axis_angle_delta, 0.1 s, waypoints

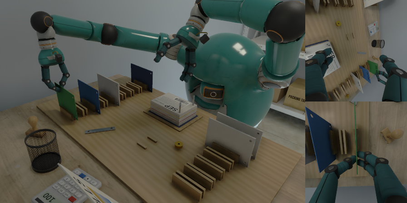R 635 -335 121, 0 18 -98, 100 1 0, 0, tips 0 -6 145, 12 8 146, -12 7 146. L 390 7 233, 63 0 -77, 74 -27 61, 116, tips 0 67 146, 12 -66 146, -12 -66 146. Base. Camera 962 488 512, -62 -62 -48, -71 70 2

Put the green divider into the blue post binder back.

right position: -0.1 0.8 2.2; rotation: -0.69 -0.23 -0.69 0.5; thumb: 0.0 2.3 -1.4; index: 0.0 -1.8 -0.9; middle: 0.0 -1.9 -1.0
left position: 0.0 -1.2 0.2; rotation: 0.33 -0.89 -0.31 4.5; gripper: 11.6; thumb: 0.0 0.0 0.0; index: 0.0 0.0 0.0; middle: 0.0 0.0 0.0
base: 0.0 0.0 0.0
